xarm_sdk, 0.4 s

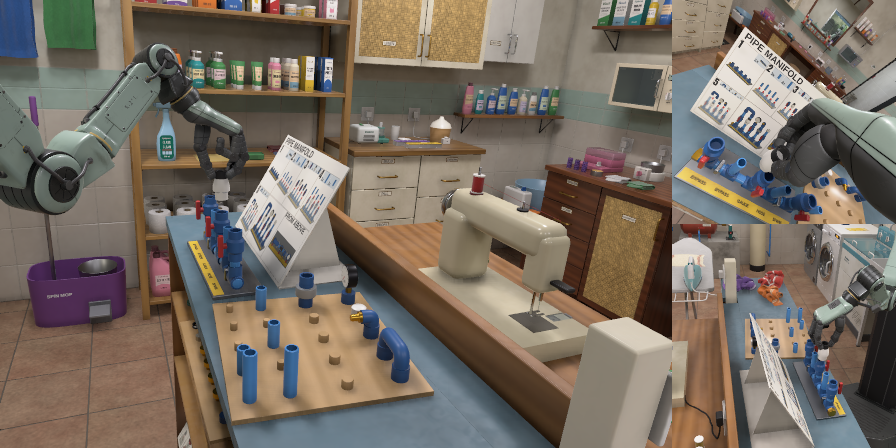R 719 14 225, 3 -3 -100, 79 -61 4, 20, tips 19 34 148, 31 73 150, 8 72 149, -14 52 68. Camera -170 -747 500, 84 44 -32, 48 -88 6
arm.set_servo_cartesian([719.0, 14.5, 225.1, 177.6, 0.6, 52.1])
arm.set_gripper_position(144)
arm.move_thumb(18.7, 33.5, 148.5)
arm.move_index(31.1, 72.6, 149.8)
arm.move_middle(8.1, 71.8, 149.2)
arm.move_ring(-14.2, 51.9, 67.6)

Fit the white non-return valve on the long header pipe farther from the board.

arm.set_servo_cartesian([737.9, 48.9, 204.6, 177.3, 0.0, 52.6])
arm.set_gripper_position(34)
arm.move_thumb(22.5, 52.5, 143.5)
arm.move_index(29.0, 61.9, 146.3)
arm.move_middle(7.8, 65.0, 146.4)
arm.move_ring(-14.3, 52.0, 67.6)
